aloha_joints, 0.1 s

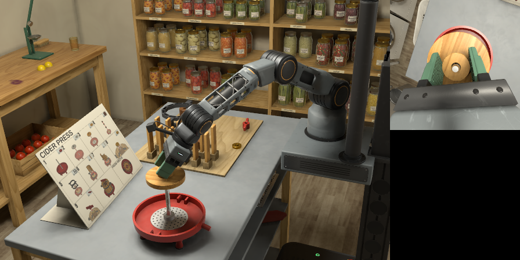R joints -61 53 58 -27 39 -136, 443 589 235, 51 34 -79, 55 -84 0, 46. Torso joints 591. Base. Camera -196 1665 971, 39 -81 -44, -91 -41 -5
[-1.070, 0.919, 1.005, -0.471, 0.676, -2.365, 0.49, 0.591, 0.000, 0.000, 0.000]

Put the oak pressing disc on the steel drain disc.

[-1.086, 0.906, 1.180, -0.869, 0.467, -1.967, 0.44, 0.591, 0.000, 0.000, 0.000]
